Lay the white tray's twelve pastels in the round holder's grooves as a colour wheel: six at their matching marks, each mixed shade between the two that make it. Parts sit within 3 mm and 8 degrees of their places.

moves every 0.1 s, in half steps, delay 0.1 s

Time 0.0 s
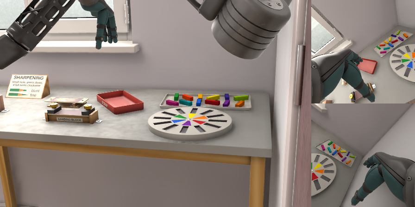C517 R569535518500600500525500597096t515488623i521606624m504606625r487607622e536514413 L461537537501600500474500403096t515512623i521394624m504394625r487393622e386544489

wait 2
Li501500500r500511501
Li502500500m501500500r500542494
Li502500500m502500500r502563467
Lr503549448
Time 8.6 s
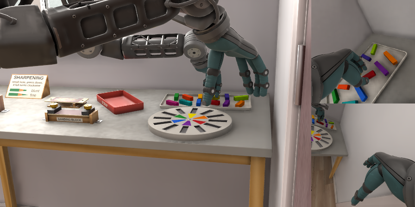C517 R533551432500600500584500554096t515488623i521606624m504606625r487607622e431515384 L546595584500600500446500416022t515471624i524435626m506434625r490460566e442542580

L500512497
L500512500
L500512500
L500512500
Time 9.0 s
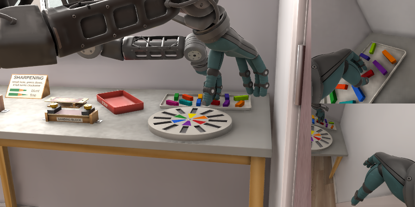C517 R533551432500600500584500554096t515488623i521606624m504606625r487607622e431515384 L547597584500600500446500416022t515471624i524435626m506434625r490460566e442542580

L500512500
L499512502
L499512502
L500512500
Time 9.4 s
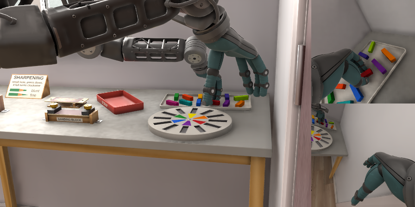C517 R533551432500600500584500554096t515488623i521606624m504606625r487607622e431515384 L547599584500600500446500416022t515471624i524435626m506434625r490460566e442542579

L498500499
Li500499500
hold
hold
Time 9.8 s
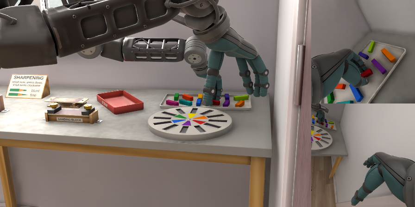C517 R533551432500600500584500554096t515488623i521606624m504606625r487607622e431515384 L547599584500600500446500416022t515472624i524435626m506434625r490460566e442542579

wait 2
L500496500500502500500t500495500i500505500m500505500
L498494499
L500494500t500495500i500506500m500505500
L500498500t500496500i500506500m500505500
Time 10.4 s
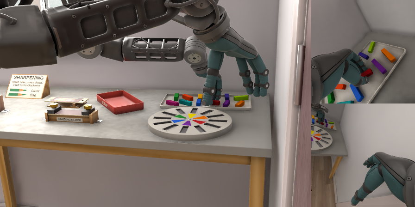C517 R533551432500600500584500554096t515488623i521606624m504606625r487607622e431515384 L547599584500600500445500416015t515468624i524438626m506438625r490460566e442542579

Lt500501500i500506500m500505500
L500498500t500496499i500502499m500501499
L500492500t501492497m500501498r500499498
L498484499i499500499r500500497
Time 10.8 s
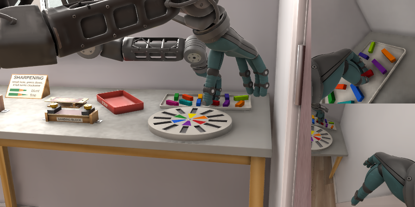C517 R533551432500600500584500554096t515488623i521606624m504606625r487607622e431515384 L547598584500600500445500416012t515469625i524443626m506442626r490460566e442542579

L499470494t501492498i499504499m500503499r500500497
L498460483500502500500m500505499r500500497
L495462455500504500500r500500497
L490476426502508501500
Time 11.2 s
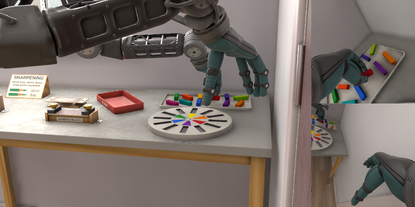C517 R533551433500600500584500554096t515488623i521606624m504606625r487607622e431515384 L546593583500600500445500416011t515467624i524441626m507440625r490460562e442542579

L485490402500510500500m499503499r500499498e500504484
L482498390500510500500e505502491
L481500388500510500500e513500493
L480500383499510502500e517500485
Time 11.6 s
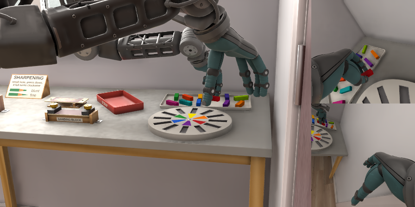C517 R533551432500600500584500554096t515488623i521606624m504606625r487607622e431515384 L543590564500600500440500420011t515467624i524441626m506441626r490459560e441543576

L480500383499512502500e513502470
L482502384500512500500e510504455
L482504387500510500500e508506448
L484506394499510502500e508504448
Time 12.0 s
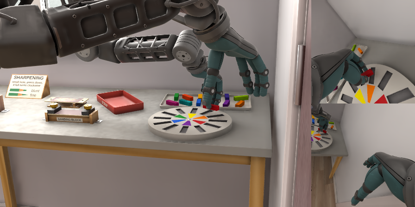C517 R533551433500600500584500554096t515488623i521606624m504606625r487607622e431514384 L539590540500600501434500425011t515467624i524441626m506441626r490459559e444543570

L487510416499508502500e506502457
L490516441498506499500
L493516469
L496510489
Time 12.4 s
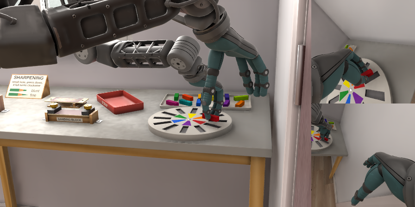C517 R533551432500600500584500554096t515488623i521606624m504606625r487607622e431515384 L536592522500600500430500429011t515467624i524441626m506441626r490459559e446544561

hold
L500502500
hold
hold
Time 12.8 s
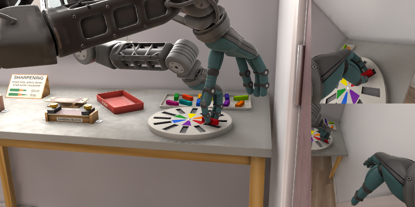C517 R533551432500600500584500554096t515488623i521606624m504606625r487607622e431515384 L536593521500600500429500429011t515467624i524441626m506441626r490459559e445544560

L502500501
L504502501
L507502501502498501500
L506502499
L506502499500498500500
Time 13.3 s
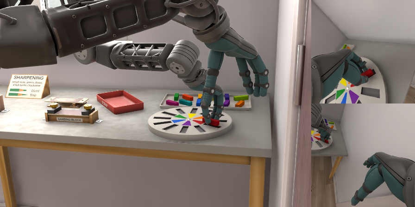C517 R533551433500600500584500554096t515488623i521606624m504606625r487607622e431515384 L537594521500600500430500429011t515467624i524441626m506441626r490459559e446544560

L503508500
L502510501
L500510500
hold
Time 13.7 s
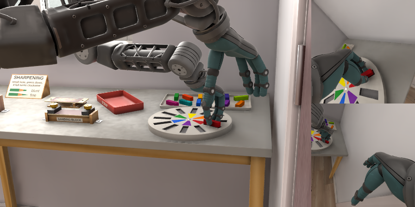C517 R533551432500600500584500554096t515488623i521606624m504606625r487607622e431515384 L537595521500600500430500428011t515467624i524441626m506441626r490459559e447544559

L500504500
hold
L500500500
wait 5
Lt501493499
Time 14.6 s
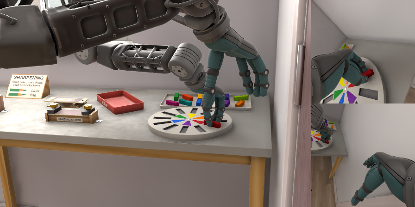C517 R533551432500600500584500554096t515488623i521606624m504606625r487607622e431515384 L537596521500600500430500428011t515467624i524441626m506441626r490459559e447544559

Lt500497499i500502499m500502499
Lt500500499i500499500m500499500
Lt500502500i500498500m500497500
Lt500504500i500495500m500495500
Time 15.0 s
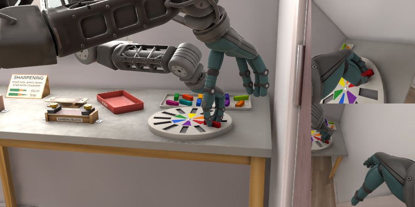C517 R533551432500600500584500554096t515488623i521606624m504606625r487607622e431515384 L537596521500600500430500428013t515468624i524441626m506440626r490459559e447544559

Lt500511500i501487500m500490500r500500502
Lt500508500i500489500r500501504
Lt500504500r500501505
Lr500501504
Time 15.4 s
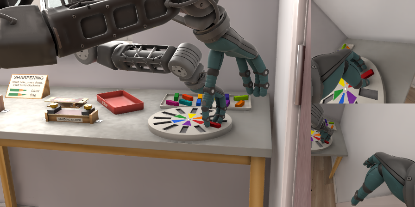C517 R533551432500600500584500554096t515488623i521606624m504606625r487607622e431515384 L537596521500600500430500428031t515477624i525430626m506431626r490459561e447544559

Li499501500
hold
L500498500i500501500r500500501
L500492500
L502484504500498500500
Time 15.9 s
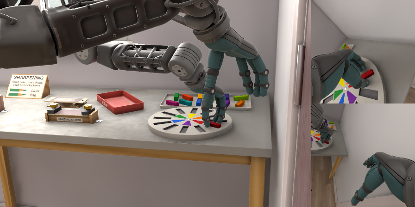C517 R533551432500600500584500554096t515488623i521606624m504606625r487607622e431515384 L537595521500600500430500428032t515477624i523430626m506430626r490460566e447544559

L506474512500496500500
L518472535500492500500
L532480566500486500500
L546490594500478500500
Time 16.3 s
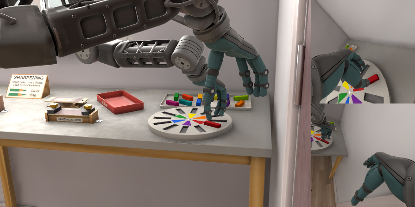C517 R533551432500600500584500554096t515488623i521606624m504606625r487607622e431515384 L540590525500600500433500426032t515477624i524430626m506430626r490460566e447544560

L555496612500474500500
L561498619500472500500
L562500622500472500500e545484530
L561500624501470498500e551480529
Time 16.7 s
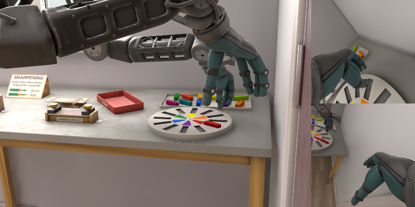C517 R533551432500600500584500554096t515488623i521606624m504606625r487607622e431515384 L551590549500600500448499414032t515477624i524430626m506429626r490460566e453542564

L561500624501470498500e555476528
L562502622500472500500
L562504622500472500500
L555510614501474498500
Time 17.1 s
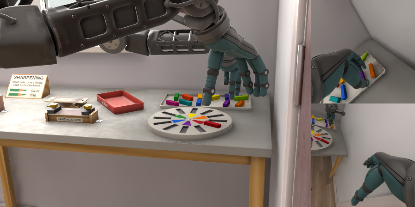C517 R533551432500600500584500554096t515488623i521606624m504606625r487607622e431515384 L564590574499600499467499406032t515477624i524430626m506429626r490460566e464537570

L549516599501476498500
L534518573500482500500
L521512542500490500500
L506506518
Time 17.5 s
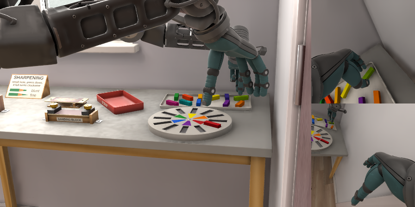C517 R533551433500600500584500554096t515488623i521606624m504606625r487607622e431515384 L573593593500600499482499402032t515477624i524430626m506429626r490460566e477529573

L501504506
L502500501
hold
hold
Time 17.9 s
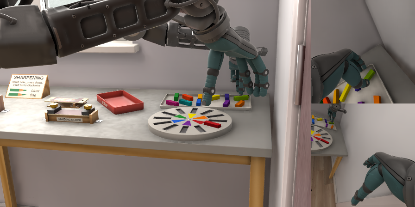C517 R533551432500600500584500554096t515488623i521606624m504606625r487607622e431515384 L574594594500600499483499402032t515477624i524430626m506429626r490460566e479528573

L498504499
L500510497
L501518498
L501520498t500499500i500502500m500502500
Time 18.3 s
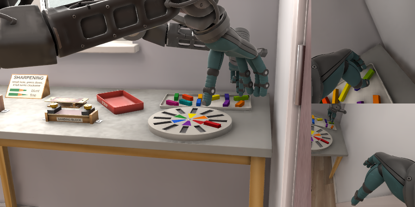C517 R533551432500600500584500554096t515488623i521606624m504606625r487607622e431515384 L574595594500600500482500402032t515477624i524430626m506429626r490460566e479528573

L500518500t500495500i500506500m500506500
L498512499t500495500
L500506500t500495500i500506500m500506500
L500502500t500495500i500506500m500506500
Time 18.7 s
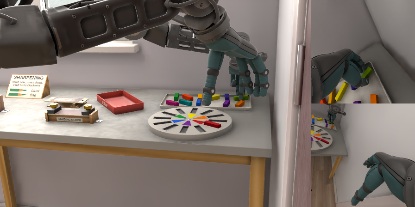C517 R533551432500600500584500554096t515488623i521606624m504606625r487607622e431515384 L574598594500600500483500402024t515473624i524434626m506434626r490460566e480527572

Lt500496500i500506500m500506500
Lt500496500i500506500m500506500
Lm500506500
Lt500500499i500501499m500506499
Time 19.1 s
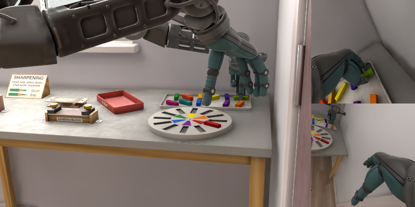C517 R533551432500600500584500554096t515488623i521606624m504606625r487607622e431515384 L574598594500600500482500402013t515469625i524441626m506442626r490460566e480527572

Lt501495499i499504499m500502499
Lt501491498i499504499m500502498r500500497
hold
Lr500500497
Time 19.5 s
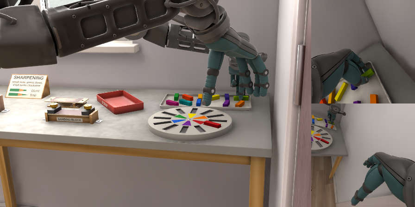C517 R533551432500600500584500554096t515488623i521606624m504606625r487607622e431515384 L574598594500600500482500402011t515469625i524442626m506443626r490460564e480527572

Li499504498m500503498r500500497
hold
hold
Lr500499498
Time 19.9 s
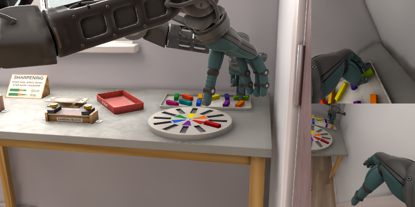C517 R533551432500600500584500554096t515488623i521606624m504606625r487607622e431515384 L574598594500600500482500402011t514469625i524442625m507443625r490460561e480527572

hold
L500496500
L500490500
L497476498500502500500
L492462494502506501500
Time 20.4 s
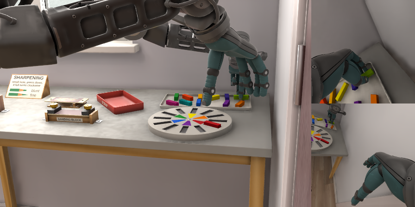C517 R533551432500600500584500554096t515488623i521606624m504606625r487607622e431515384 L574597594500600500482500402011t514469625i524442625m507443625r490459559e480527572

L471460482500518500500
L445470467500532500500e413544546
L414488451500546500500e386546558
L398498438500556500500e371540554
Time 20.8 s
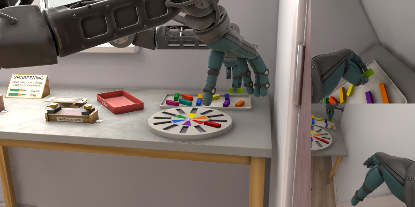C517 R533551432500600500584500554096t515488623i521606624m504606625r487607622e431515384 L566590589500600500467500406011t514469625i524442625m507443625r490459559e469533577

L392500431499562502500
L392500431499564502500
L393500432499564502500
L393500432500562500500e396482561
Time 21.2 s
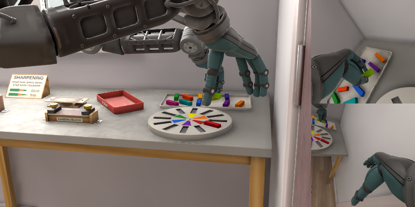C517 R533551432500600500584500554096t515488623i521606624m504606625r487607622e431514384 L544589575500600500429500429011t514469625i524442625m507443625r490459559e443539588

L395502433499560502500
L397504437497560500500
L412510447497552500500
L434516458499538502500
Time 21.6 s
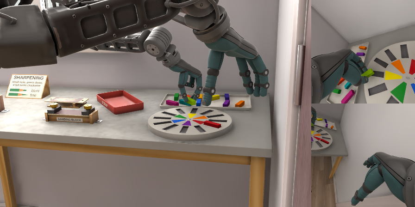C517 R533551432500600500584500554096t515488623i521606624m504606625r487607622e431514384 L522590561500600500406500466011t514469625i524442625m507443625r490459559e423534600

L464516474499522502500
L486510489
L496506499500502500500
hold
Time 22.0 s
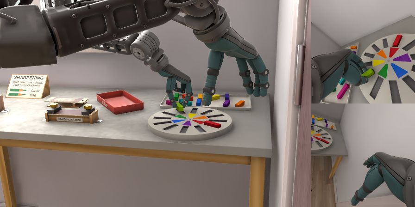C517 R533551432500600500584500554096t515488623i521606624m504606625r487607622e431514384 L515593557500600500402500479011t514469625i524442625m507443625r490459559e417531604

L502502501
hold
hold
L503500500
L504502501
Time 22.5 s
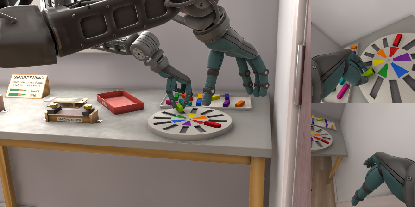C517 R533551432500600500584500554096t515488623i521606624m504606625r487607622e431514384 L515593557500600500402500479011t514469625i524442625m507443625r490459559e416531604

L507502501
L506502502t502492498i500503500m499503499r500499499
L504506501
L502512501
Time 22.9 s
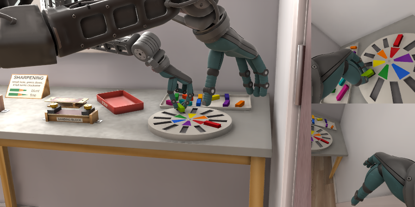C517 R533551432500600500584500554096t515488623i521606624m504606625r487607622e431514384 L516593557500600500402500479011t515469625i524442626m506443625r490459559e417531604

L500512500t500497499i499502499m500502499
L498508499t500501500i500500499m501500500r500501501
L498504499t500503500i500498499m501498500
Lt500504500i500495500m500495500
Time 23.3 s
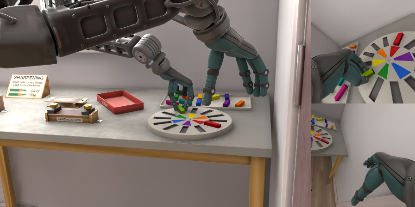C517 R533551432500600500584500554096t515488623i521606624m504606625r487607622e431514384 L516595557500600500402500479013t515469625i524441626m506442625r490458559e417532603

Lt500507500i499491500m500490500r500500502
Li500492500r500501504
L500498500t500501500i500494500m500495500r500501505
L500494500i500497500
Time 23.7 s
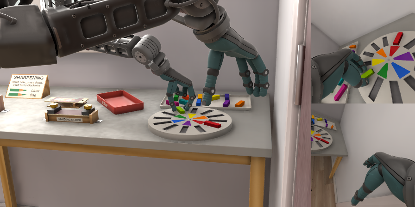C517 R533551432500600500584500554096t515488623i521606624m504606625r487607622e431514384 L516596557500600500402500479025t515475625i524435626m507435626r490459560e417532603

L505484504500502500500i499500500r500500503
L508472509500504500500t500497500i500502500m500502500
L519472528500512500500t500495499m500502499r500500501e517478536
L535480550500520500500t501493499i500503500m500503499r500499498e528466552
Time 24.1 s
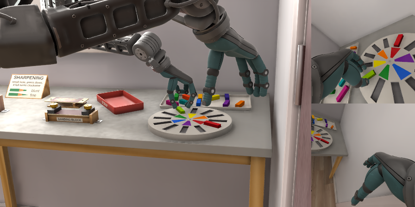C517 R533551432500600500584500554096t515488623i521606624m504606625r487607622e431514384 L517593558500600500402500480027t515474625i523432626m507433626r490460566e418531605

L550492572500528500500t500497499r500499500
L561500584500534500500t500496499i500503499m500502499r500500498
L560508585500536500500t500503501i500501500m500500501r500501501
L554514578498532499500
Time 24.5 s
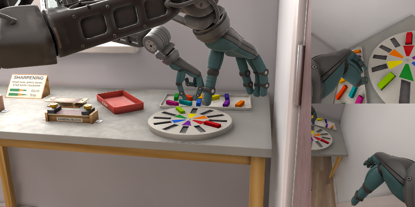C517 R533551432500600500584500554096t515488623i521606624m504606625r487607622e431515384 L526591571500600501400500499018t515468623i524435625m507436624r490459565e425523616

L538514558497524500500
L523510533500514500500
L510506513
hold
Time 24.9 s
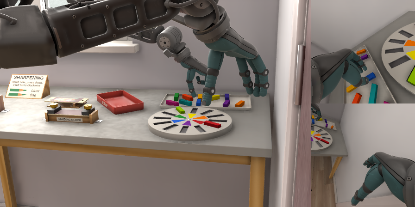C517 R533551433500600500584500554096t515488623i521606624m504606625r487607622e431515384 L535593583500600500402500517021t515471625i524435626m507435626r490460566e432516622

hold
L500500500
hold
L497504500
L493508499
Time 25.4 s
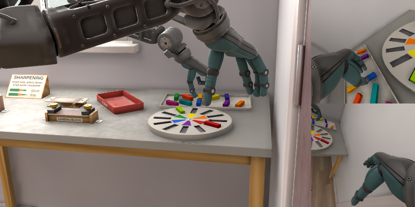C517 R533551432500600500584500554096t515488623i521606624m504606625r487607622e431515384 L535593583500600501402500518021t515471625i524435626m507435626r490460566e432516622

L493516499
L496522499t500498500i500502500m500502500
L498522499t500494500i500505500m500506500
L500516500i500506500
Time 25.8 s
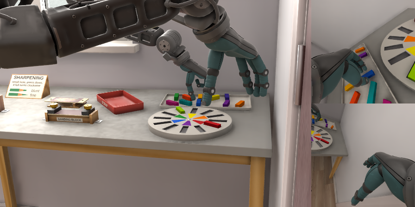C517 R533551432500600500584500554096t515488623i521606624m504606625r487607622e431515384 L534596583500600501402500518021t515471625i524436626m507435626r490460566e431517621

Lt500494500i500506500m500506500
L500502500t500500499m500501500
Lt500494498i500502499m499502499
Lt500492497m499503498r500500497
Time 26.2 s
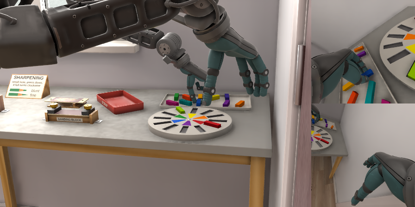C517 R533551432500600500584500554096t515488623i521606624m504606625r487607622e431515384 L534598583500600501402500518012t515468625i524441626m507441626r490460566e432518620

L500498500t501491498i499502499
L500490500r500500497
L498476496500502500500t501493499r500500497
L495460491498506499500i499504499
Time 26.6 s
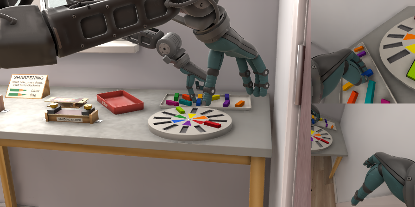C517 R533551432500600500584500554096t515488623i521606624m504606625r487607622e431515384 L534598583500600501402500518011t515466624i524440626m506440626r490460563e431518621

L485458473498516499500
L470470451499530502500r500499499
L454486426499544502500
L443494410500554500500
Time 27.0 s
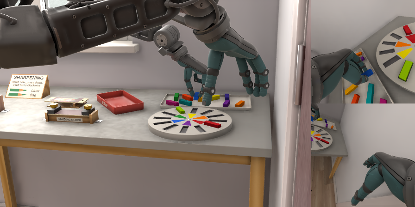C517 R533551433500600500584500554096t515488623i521606624m504606625r487607622e431515384 L531590578500600500404500529011t515466625i523440626m506440626r490460560e430514624

L438500403500560500500t500493498r500499499
L440500402499560502500
L440500402499560502500
L439500399499560502500
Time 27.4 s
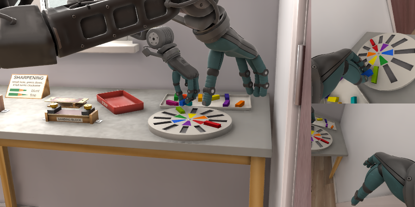C517 R533551432500600500584500554096t515488623i521606624m504606625r487607622e431515384 L518590559500600500424500565011t515466625i523440626m506440626r490458559e432512626

L440502402499558502500
L443504404500556500500
L450508421500548500500
L463514440499536502500
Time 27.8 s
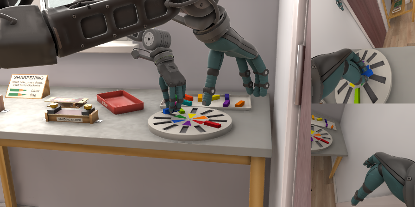C517 R533551432500600500584500554096t515488623i521606624m504606625r487607622e431515384 L506590538500600500457500590011t515466625i523440626m506440626r490458559e438515623

L479516466499522502500
L491512485
L497506498500502500500
hold
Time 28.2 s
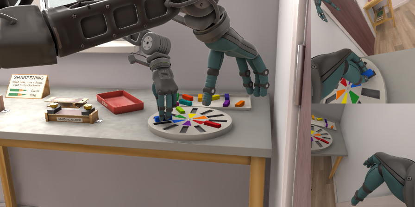C517 R533551432500600500584500554096t515488623i521606624m504606625r487607622e431515384 L501593530500600500474500597011t515466625i523440626m506440626r490458559e442518619

hold
hold
L498502499500502500500
L497504498500504500500
L498510499
